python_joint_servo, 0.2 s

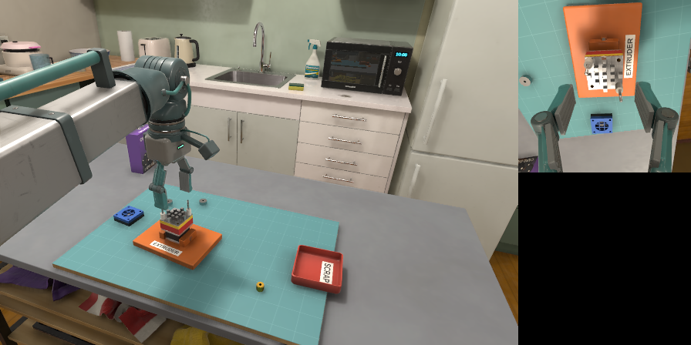R joints -2 97 109 109 0 -97 -80, 723 26 928, 0 0 -100, -99 13 0, 63. Torso joints 585. Camera 258 -292 1271, 85 26 -47, 31 -95 4
arm.servo_j([-0.039, 1.690, 0.109, 0.109, -0.001, -1.690, -1.401])
arm.gripper.move(0.063)
torso.move(0.585)

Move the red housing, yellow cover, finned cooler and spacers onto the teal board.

arm.servo_j([-0.039, 1.651, 0.108, 0.108, -0.001, -1.651, -1.401])
